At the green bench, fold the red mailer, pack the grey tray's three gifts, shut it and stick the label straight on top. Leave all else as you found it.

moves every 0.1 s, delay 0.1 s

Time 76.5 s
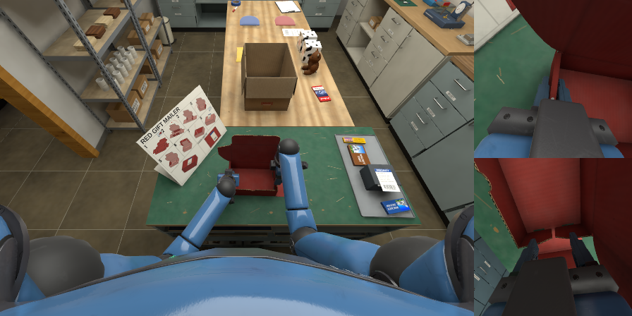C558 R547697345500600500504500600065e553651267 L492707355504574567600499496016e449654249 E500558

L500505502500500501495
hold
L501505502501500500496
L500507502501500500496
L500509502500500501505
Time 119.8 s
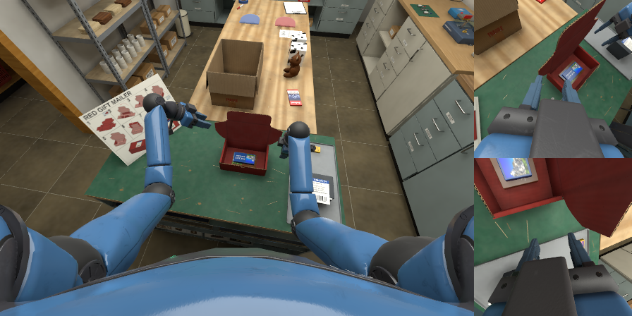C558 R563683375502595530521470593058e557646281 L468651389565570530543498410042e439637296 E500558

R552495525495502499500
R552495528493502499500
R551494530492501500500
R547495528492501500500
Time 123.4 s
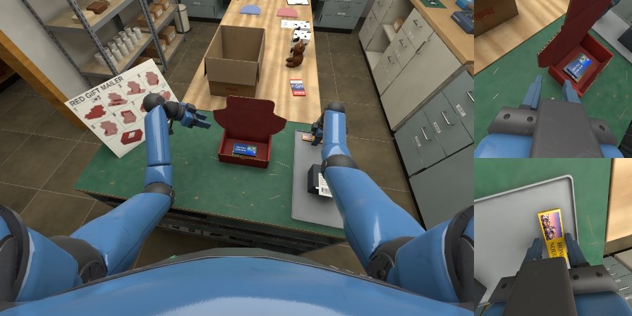C558 R601691394503599513524486596048e576619311 L468651389565570530543498410042e439637296 E500558

R500500500500500500460
R500500500500500500460
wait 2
R500500500500500500464
R500497500
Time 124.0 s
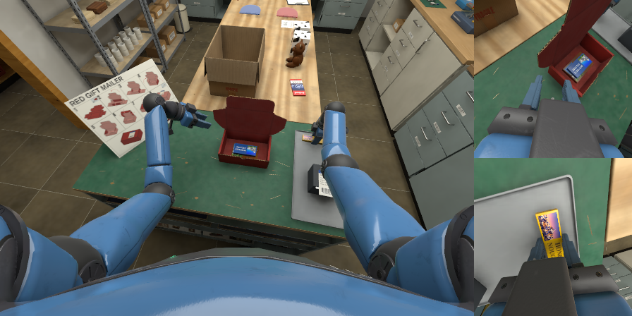C558 R601691394503599513524486596036e576619312 L468651389565570530543498410042e439637296 E500558

R500485500
R498472499
R488469490502499500500
R478473480503498499500
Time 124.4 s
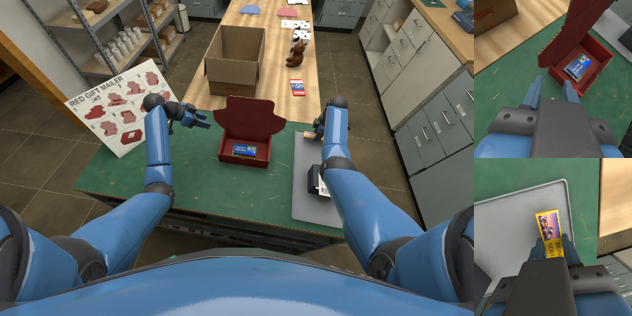C558 R599681393503599515524485596036e574624307 L468651389565570530543498410042e439637296 E500558

R469479473504498499500
R462482468504498499500
R459484465504498499500
R458485465505498499500
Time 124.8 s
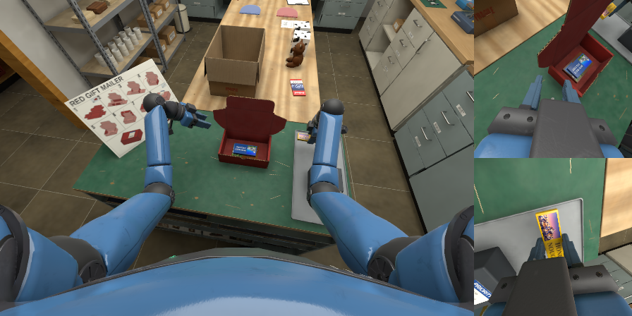C558 R584672380505597522521478595036e565639292 L468651389565570530543498410042e439637296 E500558

R456486468504498500500
R455488473503498500500
R453491481502498500500
R451495488501499500500
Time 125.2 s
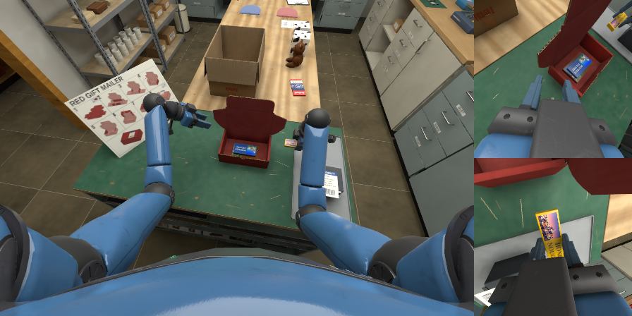C558 R564667368505596528518472594036e556646280 L468651389565570530543498410042e439637297 E500558

R449498497
R447501504
R445502509498499501500
R444503511497499501500
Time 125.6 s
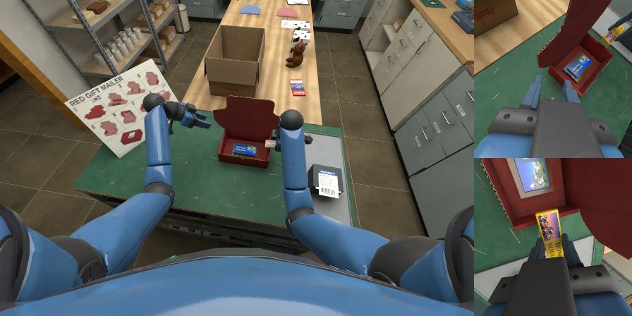C558 R541667369505596527517473595036e548645282 L468651389565570530543498410042e439637296 E500558

R444503513498500501500
R444503513498500501500
R451503511498500501500
R460502509498500501500
